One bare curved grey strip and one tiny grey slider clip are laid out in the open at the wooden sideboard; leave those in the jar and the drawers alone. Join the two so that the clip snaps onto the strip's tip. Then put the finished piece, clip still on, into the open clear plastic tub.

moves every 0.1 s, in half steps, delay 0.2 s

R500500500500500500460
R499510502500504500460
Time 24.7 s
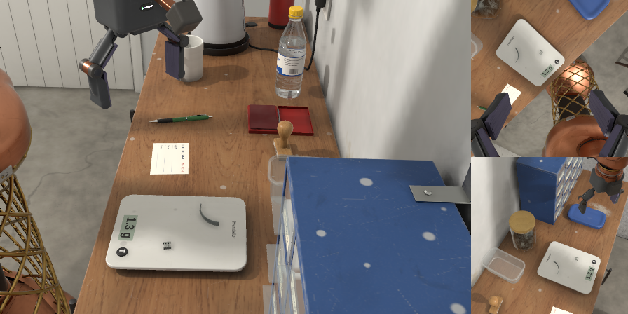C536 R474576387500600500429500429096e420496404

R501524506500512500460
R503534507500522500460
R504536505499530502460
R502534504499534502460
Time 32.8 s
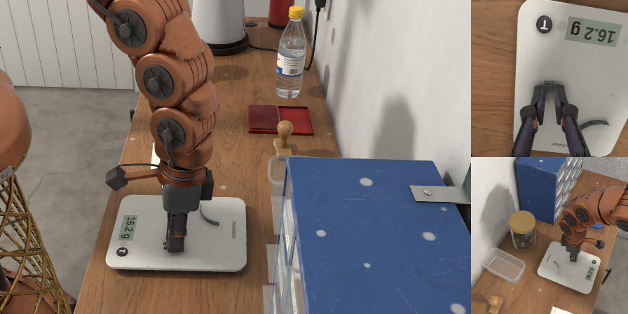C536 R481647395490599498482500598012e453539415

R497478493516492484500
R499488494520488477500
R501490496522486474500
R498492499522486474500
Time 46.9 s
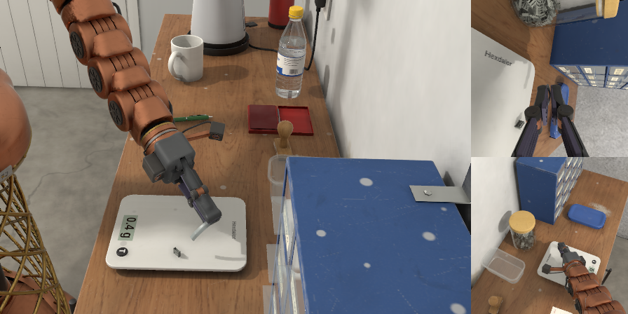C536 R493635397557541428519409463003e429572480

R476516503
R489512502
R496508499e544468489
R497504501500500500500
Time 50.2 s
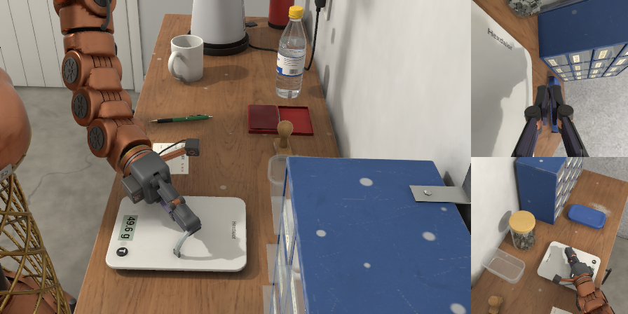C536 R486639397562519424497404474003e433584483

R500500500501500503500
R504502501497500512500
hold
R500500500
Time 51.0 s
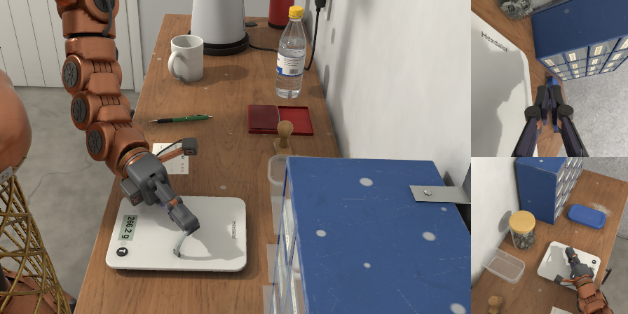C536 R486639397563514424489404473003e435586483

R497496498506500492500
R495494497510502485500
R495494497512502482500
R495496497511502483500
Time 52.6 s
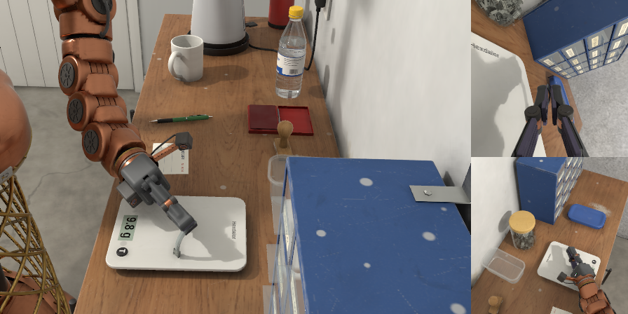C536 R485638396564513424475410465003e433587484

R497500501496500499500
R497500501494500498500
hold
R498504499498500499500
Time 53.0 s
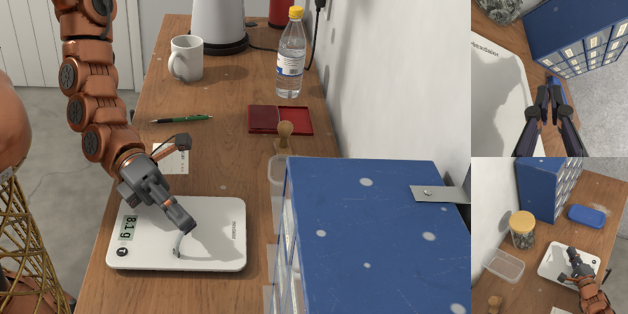C536 R484638396564511424475409467003e433588484

R498504499501500498500
R498504499
R498504499504500501500
R501504498506500502500
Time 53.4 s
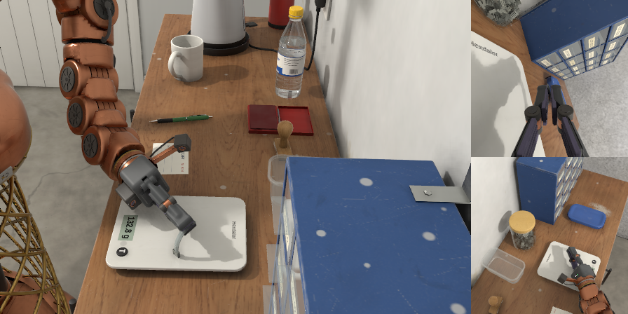C536 R484638396564509424474409468003e434589484

R502502497508500503500
R502500497511500505500
R502500494513500506500
R502502494511502505500
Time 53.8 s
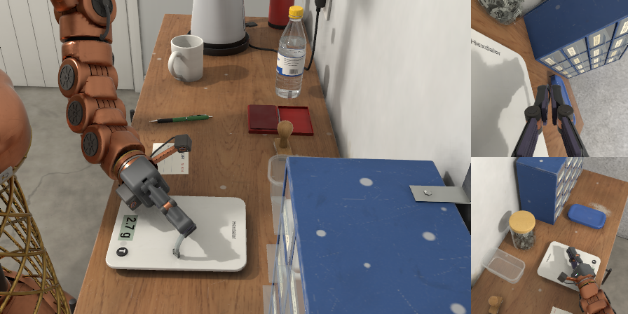C536 R484639395564514424476410463003e433588484

hold
R500500500503500502500
hold
hold
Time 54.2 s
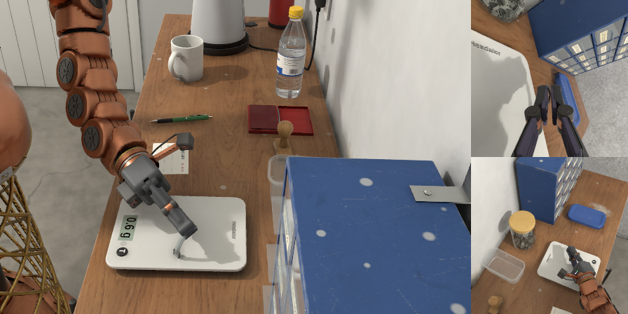C536 R485639395563520425478412458003e431585483

R504502498509500508500
R507500493518500520500
R507498490525500524500
R508498491526502525500
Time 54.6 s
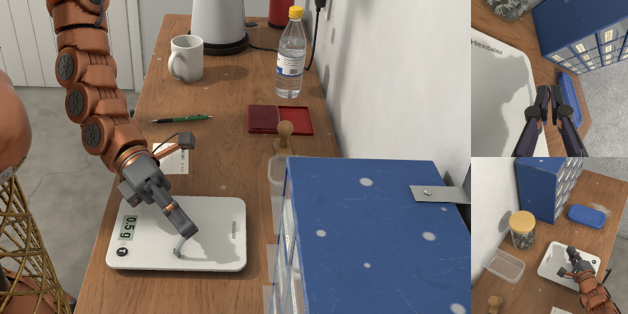C536 R485640394562527426482413454003e430584483

R508500491524502526500
R510500492525500524500
R508500491525498524500
R510502492525498524500e546394408
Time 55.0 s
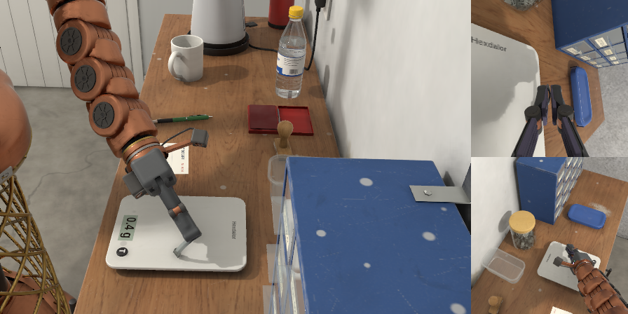C536 R487640392554550432497421439003e430572477

R511504495526498522500e534414414
R510502492527498524500
R508504491526498525500
R510504492527500524500
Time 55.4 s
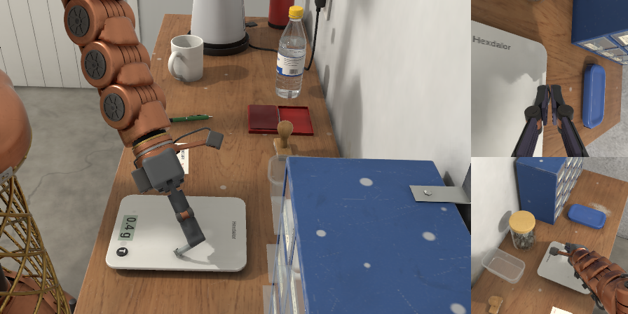C536 R489640391545568441509432428003e438553462

R510504492526500522500
R509504494524498521500
R507504497517498514500
R501504498
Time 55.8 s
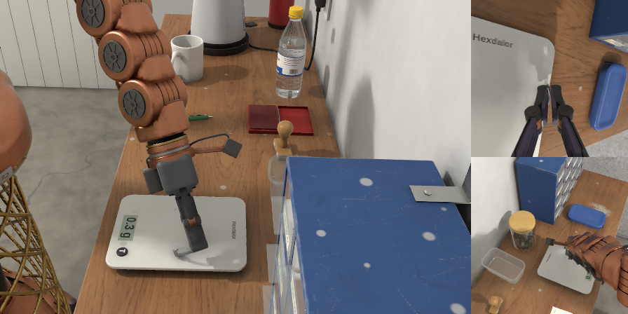C536 R490642389529585456521450416003e441547450

R501504503
R498502503501500498500
R498502503
R498502503
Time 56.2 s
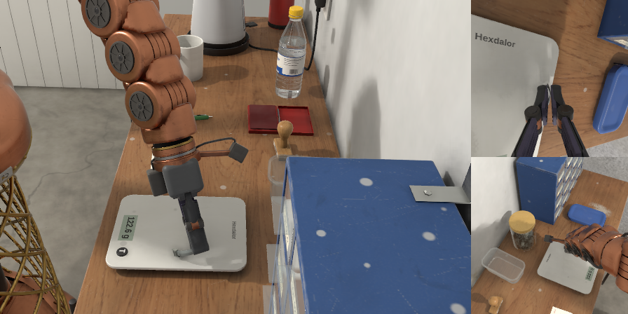C536 R490642389525589461523456413003e443545444

hold
R499500502
R499500502
hold
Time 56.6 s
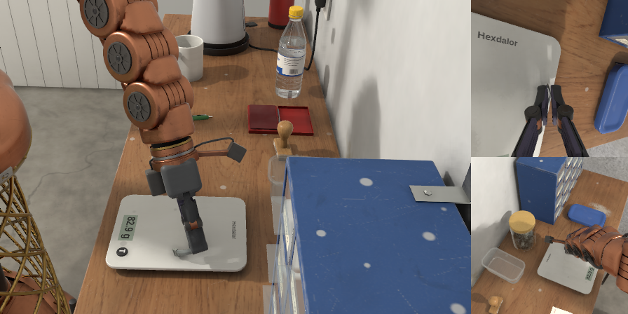C536 R490642390526589461523456413003e443545445

hold
R507490505
R515478513500498500500
R526470525503494499500e499484504
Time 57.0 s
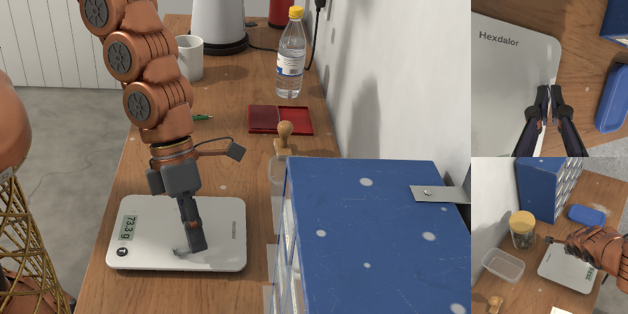C536 R490642390526589461523456413003e443545445

R538470533506490499500e500476500
R549468541507484497500e501472498
R558466549508480496500
R566466560509476494500
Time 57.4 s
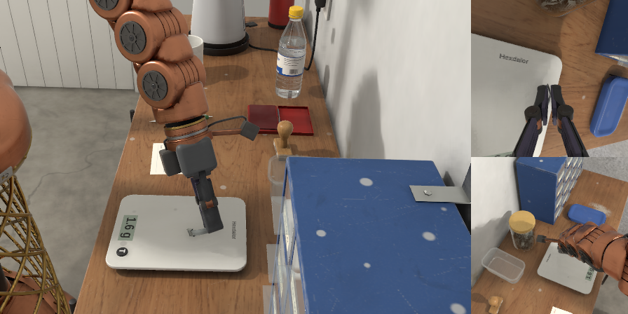C536 R497636396528589464527457414003e442542447

R569466562507476493500
R572466561508476491500
R572470561508474491500
R570476560508476491500e520488485
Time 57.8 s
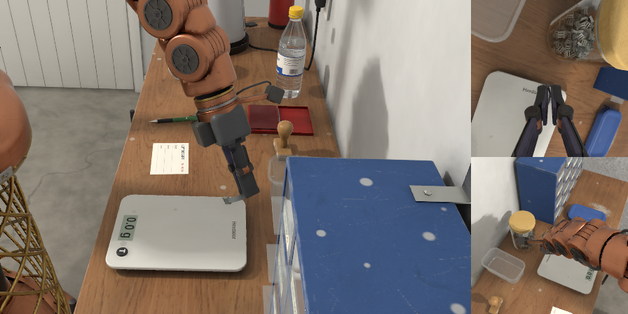C536 R509629407535589472538459417003e443538448

R567478558507478490500
R562482554506480492500
R557486548506482492500
R549496541506484492500
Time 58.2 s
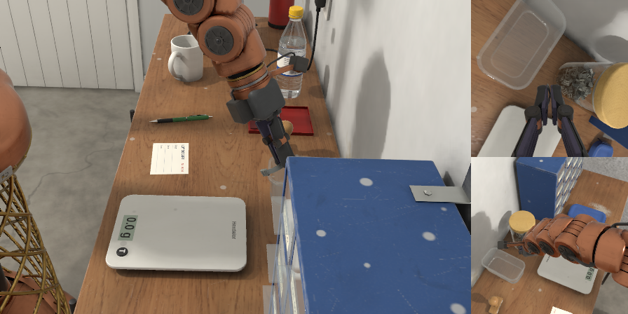C536 R525623422545588484551460423003e447537446

R541504535505486493500
R531512526502490494500
R522518517
R512516508502498497500
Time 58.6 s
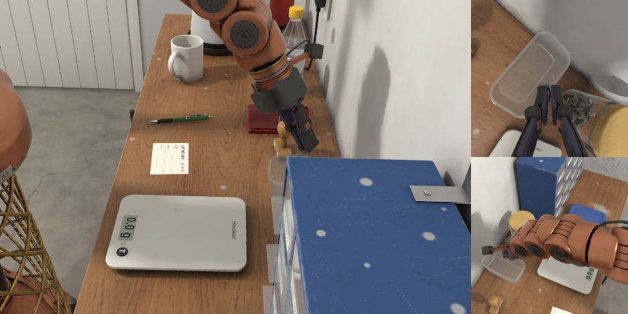C536 R535622430549586491557460428003e450540444

hold
R498500499
hold
R499504502501498503500
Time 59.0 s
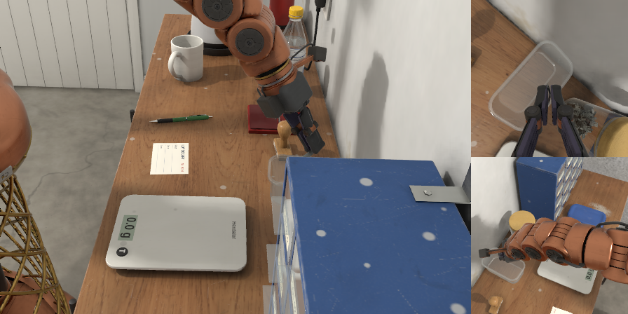C536 R537625432551586492557459429003e452542443

R499520502502492511500
R499536502505486521500
R502538501508482527500
R501534503509478530500
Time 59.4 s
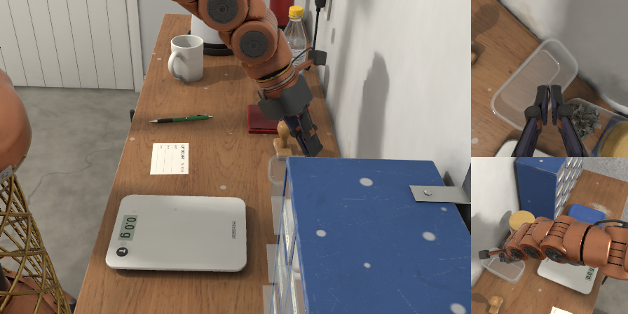C536 R537628432546588494562463431003e453543441

R500530500511478530500e551536428
R500532500514478529500e554540438
R498540499512480528500e553554447
R501544498510482521500e547560459
